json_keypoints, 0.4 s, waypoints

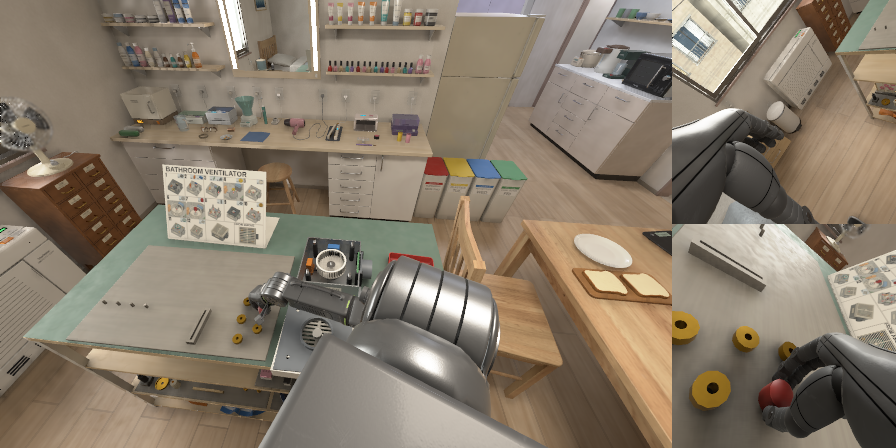R 485 -335 26, 0 0 -100, 99 -12 0, 21, tips 13 23 104, 20 56 105, 5 56 105, -8 34 55, -18 33 50. L 384 415 420, 0 0 -100, -100 0 0, 81, tips 13 10 103, 18 -89 104, 3 -90 105, -11 -90 102, -24 -88 86. Base. Head -62 42. Camera 91 -73 757, 34 -66 -67, -89 -46 0
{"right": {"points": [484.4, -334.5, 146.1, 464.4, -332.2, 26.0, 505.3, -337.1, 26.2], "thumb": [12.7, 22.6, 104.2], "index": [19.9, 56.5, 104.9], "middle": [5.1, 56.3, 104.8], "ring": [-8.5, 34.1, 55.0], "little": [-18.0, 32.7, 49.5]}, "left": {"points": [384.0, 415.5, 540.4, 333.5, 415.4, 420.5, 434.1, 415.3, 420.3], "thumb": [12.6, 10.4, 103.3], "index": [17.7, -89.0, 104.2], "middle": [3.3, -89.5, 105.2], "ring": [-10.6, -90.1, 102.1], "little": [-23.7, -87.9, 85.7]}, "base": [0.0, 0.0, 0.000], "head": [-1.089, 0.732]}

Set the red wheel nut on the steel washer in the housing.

{"right": {"points": [484.5, -336.5, 164.4, 472.6, -335.2, 44.3, 497.2, -338.1, 44.4], "thumb": [14.7, 44.6, 97.2], "index": [18.7, 46.1, 101.4], "middle": [5.0, 45.0, 101.1], "ring": [-8.5, 34.1, 51.9], "little": [-17.0, 33.7, 46.5]}, "left": {"points": [383.8, 415.5, 540.4, 333.4, 415.4, 420.4, 434.0, 415.3, 420.4]}, "base": [-0.1, 0.0, 0.000], "head": [-1.087, 0.732]}
